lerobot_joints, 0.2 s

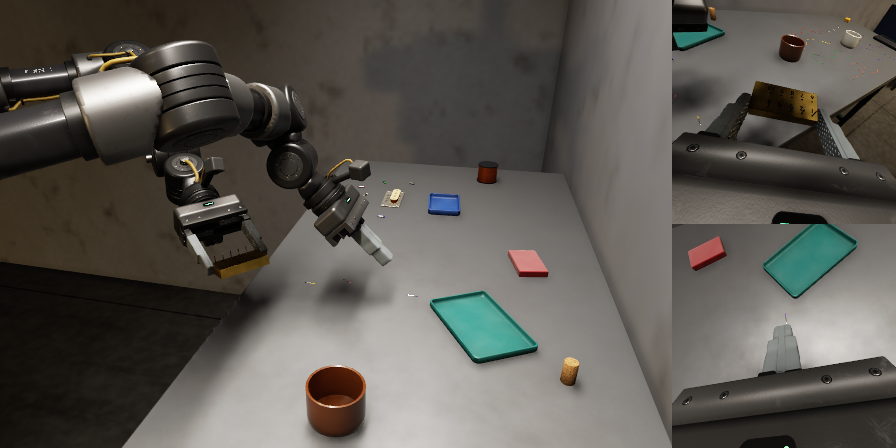R joints 103 9 -120 69 -77 -22 13, 728 -256 69, 53 -47 -71, -67 -75 -1, 0. L joints 95 8 -124 99 13 -7 -87, 508 -172 83, 12 -93 -35, -99 -13 0, 80. Torso joints 655. Camera 334 -880 472, 40 81 -42, 89 -45 -1
{"right_j1.pos": 102.6, "right_j2.pos": 9.0, "right_j3.pos": -120.0, "right_j4.pos": 69.0, "right_j5.pos": -77.3, "right_j6.pos": -22.4, "right_j7.pos": 12.8, "right_grip.pos": 0, "left_j1.pos": 95.4, "left_j2.pos": 8.1, "left_j3.pos": -123.6, "left_j4.pos": 99.3, "left_j5.pos": 12.9, "left_j6.pos": -6.7, "left_j7.pos": -87.1, "left_grip.pos": 73, "t1.pos": 655.3}

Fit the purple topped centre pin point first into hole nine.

{"right_j1.pos": 102.7, "right_j2.pos": 9.0, "right_j3.pos": -120.0, "right_j4.pos": 69.2, "right_j5.pos": -77.3, "right_j6.pos": -22.5, "right_j7.pos": 12.8, "right_grip.pos": 0, "left_j1.pos": 95.4, "left_j2.pos": 8.2, "left_j3.pos": -123.6, "left_j4.pos": 99.4, "left_j5.pos": 13.1, "left_j6.pos": -6.8, "left_j7.pos": -87.2, "left_grip.pos": 63, "t1.pos": 655.3}
